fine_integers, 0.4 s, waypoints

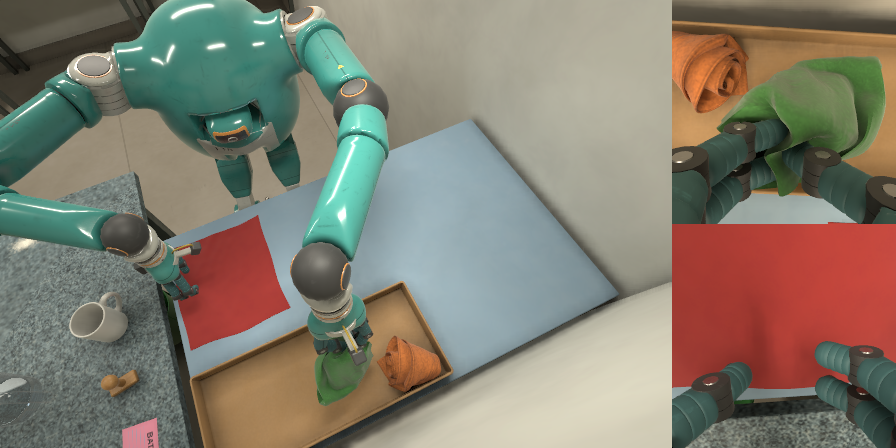R 477 -177 89, 3 0 -100, 99 16 3, 37, tips 0 -28 146, 12 26 146, -12 26 147. L 724 142 206, 26 4 -96, 17 -99 0, 0, tips 0 7 144, 12 -6 147, -12 -8 145. Base. Camera 804 137 833, -44 7 -89, 25 97 -5
47737,-17704,8912,20247,23734,285,3703,0,-2784,14581,1151,2618,14649,-1151,2640,14684,72423,14230,20601,-30809,-2677,-4216,0,0,706,14383,1151,-626,14661,-1152,-762,14491,0,0,0

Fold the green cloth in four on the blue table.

47731,-17692,8916,20245,23733,285,3695,0,-2812,14573,1152,2629,14643,-1151,2651,14679,69410,13714,27387,-30887,-2656,-3551,0,0,-578,13754,1151,759,14026,-1152,69,14156,-12,7,2
